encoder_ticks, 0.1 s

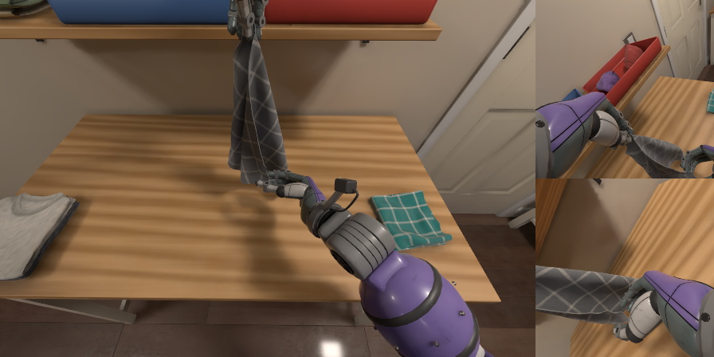R joints 24 26 -32 133 6 -52 127, 445 2 951, 41 90 -14, 76 -42 -49, 31, tips 15 24 124, 21 70 125, 4 70 125, -12 70 121. L joints 125 30 -66 101 78 -91 45, 511 27 1207, 0 0 -100, -90 43 0, 0, tips 15 -45 125, 23 -54 127, 2 -47 125, -13 -47 122. Torso joints 440. Base. Head 0 52. Camera 158 0 1317, 62 0 -78, 0 -100 0
2319,2344,1683,3562,2116,1460,3494,31,15,24,124,21,70,125,4,70,125,-12,70,121,3476,2391,1296,3201,2935,1010,2557,0,15,-45,125,23,-54,127,2,-47,125,-13,-47,122,440,0,0,2048,2049,2634

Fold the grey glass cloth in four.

2326,2327,1675,3550,2106,1456,3490,31,15,24,124,21,69,125,4,71,125,-12,71,121,3476,2390,1296,3202,2935,1010,2558,0,18,-73,111,19,-33,118,4,-39,121,-13,-48,122,440,0,0,2048,2048,2634
